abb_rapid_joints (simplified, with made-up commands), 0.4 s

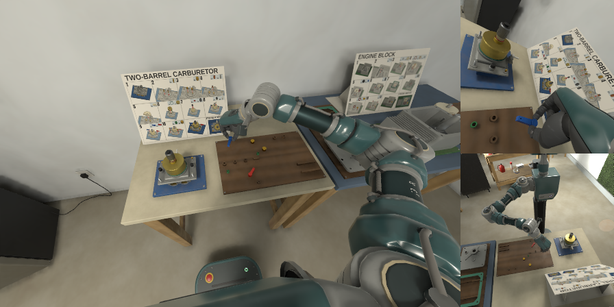R joints 70 52 -69 111 72 -62 4, 538 -89 116, 9 -5 -99, 62 79 1, 3, tips 15 33 124, 16 58 125, 6 45 63, -10 42 56, -22 42 51. Torso joints 681. Base. Head -10 52. Camera 127 -17 548, 60 -10 -79, -17 -98 0
MoveAbsJ [70.4,51.7,-69.3,111.2,71.8,-61.9,4.3], v10, fine, tool0;
g_MoveTo 3.4;
Set_thumb [15.2,33.3,124.3];
Set_index [15.8,58.3,125.3];
Set_middle [6.4,45.0,62.8];
Set_ring [-10.0,42.4,56.0];
Set_little [-22.0,42.1,50.7];
Set_torso [681.4];
Set_base [0.0,0.0,0.0];
Set_head [-10.0,52.0];

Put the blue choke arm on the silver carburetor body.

MoveAbsJ [75.6,35.2,-72.5,114.2,54.1,-77.5,39.7], v300, fine, tool0;
g_MoveTo 0.0;
Set_thumb [16.0,40.7,122.4];
Set_index [16.8,49.8,122.8];
Set_middle [6.4,45.0,62.7];
Set_ring [-10.5,41.8,56.6];
Set_little [-21.6,42.1,50.6];
